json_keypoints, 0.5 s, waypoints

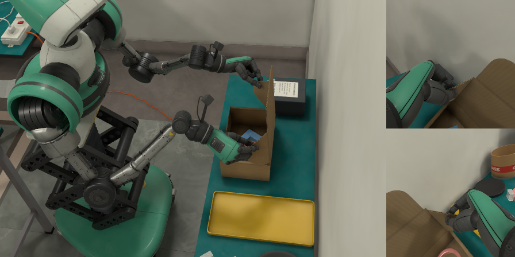R 616 -134 195, 70 46 -54, 55 -84 0, 0, tips 14 41 124, 16 54 126, 7 45 63, -10 43 56, -22 42 50. L 612 132 195, 71 -46 -54, -54 -84 0, 0, tips 16 -38 124, 18 -51 125, 6 -45 63, -10 -43 56, -22 -42 51. Base. Camera 682 -970 1236, -18 64 -75, 98 17 -9
{"right": {"points": [531.3, -189.9, 259.7, 610.1, -125.9, 195.0, 621.1, -142.6, 194.9], "thumb": [14.3, 41.2, 123.8], "index": [16.5, 54.0, 126.1], "middle": [6.7, 45.5, 63.1], "ring": [-10.3, 43.2, 55.5], "little": [-21.9, 41.8, 50.5]}, "left": {"points": [527.4, 186.8, 259.7, 606.8, 123.6, 194.9, 617.6, 140.4, 194.9], "thumb": [16.1, -37.5, 124.2], "index": [17.7, -50.7, 125.5], "middle": [6.3, -44.7, 63.1], "ring": [-10.3, -42.7, 55.9], "little": [-22.0, -42.3, 50.5]}, "base": [0.0, 0.0, 0.000]}

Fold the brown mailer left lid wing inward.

{"right": {"points": [478.3, -148.9, 220.1, 567.6, -92.1, 162.6, 576.7, -110.3, 162.5], "thumb": [16.8, 49.6, 120.6], "index": [18.5, 41.1, 120.7], "middle": [6.7, 45.0, 63.4], "ring": [-10.6, 43.6, 55.3], "little": [-21.4, 41.4, 50.7]}, "left": {"points": [474.8, 145.2, 220.2, 564.8, 89.9, 162.2, 573.6, 107.9, 162.2], "thumb": [15.6, -48.3, 120.4], "index": [18.7, -39.5, 120.6], "ring": [-10.6, -43.0, 55.6], "little": [-21.6, -41.9, 51.0]}}
